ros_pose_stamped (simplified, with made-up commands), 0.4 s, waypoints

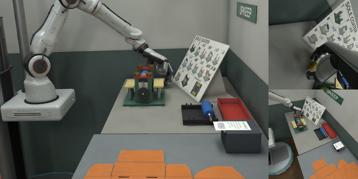R 645 249 34, 2 -31 -95, 99 16 -4, 57, tips 22 27 176, 34 104 178, 9 108 178, -14 58 87, -31 56 78. Base. Camera 669 -1569 532, -9 96 -28, 100 8 -5
pose: {position: {x: 0.6449, y: 0.2486, z: 0.0338}, orientation: {x: 0.638, y: 0.754, z: -0.115, w: 0.108}}
gripper: {position: 0.0575}
thumb: {thumb_x: 0.0217, thumb_y: 0.0271, thumb_z: 0.1764}
index: {index_x: 0.0337, index_y: 0.1036, index_z: 0.1780}
middle: {middle_x: 0.0094, middle_y: 0.1082, middle_z: 0.1778}
ring: {ring_x: -0.0140, ring_y: 0.0576, ring_z: 0.0869}
little: {little_x: -0.0306, little_y: 0.0561, little_z: 0.0782}
base: {forward: 0.0000, left: 0.0000, turn_left: 0.000}

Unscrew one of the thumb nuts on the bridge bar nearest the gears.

pose: {position: {x: 0.6431, y: 0.2539, z: 0.0865}, orientation: {x: 0.718, y: 0.682, z: -0.092, w: 0.105}}
gripper: {position: 0.0348}
thumb: {thumb_x: 0.0213, thumb_y: 0.0375, thumb_z: 0.1765}
index: {index_x: 0.0337, index_y: 0.0930, index_z: 0.1779}
middle: {middle_x: 0.0094, middle_y: 0.0974, middle_z: 0.1780}
ring: {ring_x: -0.0139, ring_y: 0.0572, ring_z: 0.0940}
little: {little_x: -0.0303, little_y: 0.0559, little_z: 0.0850}
base: {forward: -0.0001, left: 0.0001, turn_left: 0.000}
